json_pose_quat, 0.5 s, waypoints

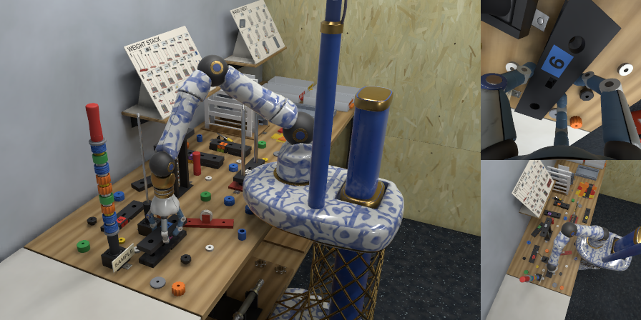R 357 359 65, 1 1 -100, -100 2 -1, 51, tips 0 -47 147, 17 17 145, -25 16 145. Base. Camera -392 1320 955, 40 -79 -46, -89 -45 0
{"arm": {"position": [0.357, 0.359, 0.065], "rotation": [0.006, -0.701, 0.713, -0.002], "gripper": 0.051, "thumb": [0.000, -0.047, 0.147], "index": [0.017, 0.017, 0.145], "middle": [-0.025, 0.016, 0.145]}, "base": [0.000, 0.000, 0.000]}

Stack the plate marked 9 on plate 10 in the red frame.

{"arm": {"position": [0.331, 0.279, 0.170], "rotation": [0.009, -0.471, 0.882, -0.004], "gripper": 0.036, "thumb": [0.000, -0.014, 0.137], "index": [0.014, -0.007, 0.137], "middle": [-0.022, -0.004, 0.140]}}
